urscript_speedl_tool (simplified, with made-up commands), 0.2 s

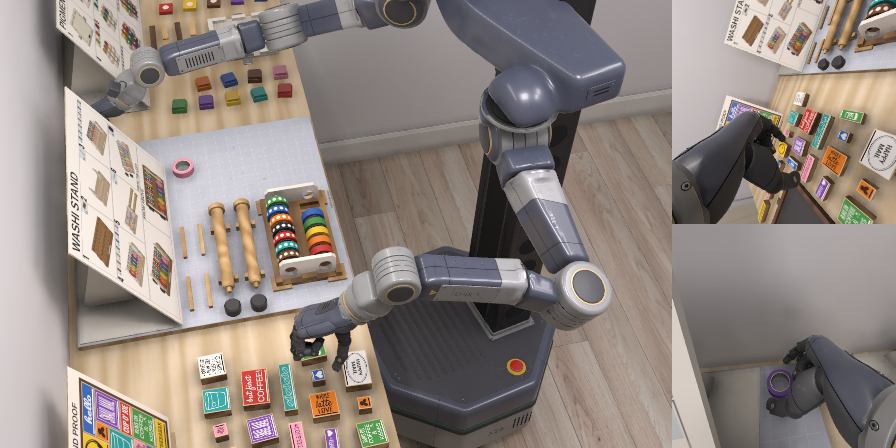R -555 1429 1395, -13 83 -55, -97 0 23, 40, tips 15 9 124, 15 84 125, 7 43 74, -10 41 66, -21 39 60. L -54 1314 812, -10 94 -33, 95 0 -30, 34, tips 15 -13 124, 15 -80 126, 6 -44 74, -10 -40 66, -21 -39 60. Base. Camera 1476, -1 77 64, 100 2 0

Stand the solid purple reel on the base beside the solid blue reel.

right: speedl(in_tool([-0.022, 0.002, 0.030, 0.00, 0.00, 0.00]), a=5)
right: rq_move(162)
right: set_thumb([0.000, 0.021, 0.000])
right: set_index([0.000, -0.023, 0.000])
right: set_middle([0.000, 0.000, 0.000])
right: set_ring([0.000, 0.000, 0.000])
right: set_little([0.000, 0.000, 0.000])
left: speedl(in_tool([0.000, 0.000, 0.000, 0.00, 0.00, 0.00]), a=5)
left: rq_move(165)
left: set_thumb([0.000, 0.000, 0.000])
left: set_index([0.000, 0.000, 0.000])
left: set_middle([0.000, 0.000, 0.000])
left: set_ring([0.000, 0.000, 0.000])
left: set_little([0.000, 0.000, 0.000])
set_base([0.000, 0.000, 0.00])
